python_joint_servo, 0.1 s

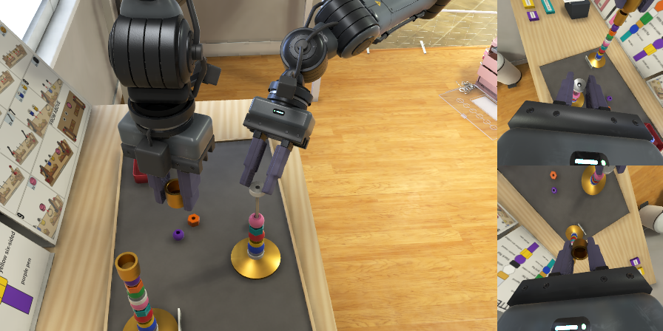R joints 127 19 -141 86 -54 37 -165, 572 -212 285, 0 0 -100, 67 74 0, 29. L joints 60 27 -73 105 -41 -35 -95, 536 -80 212, 51 -60 -62, -77 -64 0, 26. Torso joints 530. Base. Camera 973 -292 738, -64 29 -71, 41 91 0
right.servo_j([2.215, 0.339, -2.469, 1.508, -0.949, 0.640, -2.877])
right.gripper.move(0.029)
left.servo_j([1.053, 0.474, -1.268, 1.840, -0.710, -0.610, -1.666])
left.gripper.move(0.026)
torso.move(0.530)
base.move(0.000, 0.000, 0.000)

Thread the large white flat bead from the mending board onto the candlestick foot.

right.gripper.move(0.000)
left.servo_j([1.022, 0.477, -1.294, 1.820, -0.644, -0.608, -1.723])
left.gripper.move(0.018)
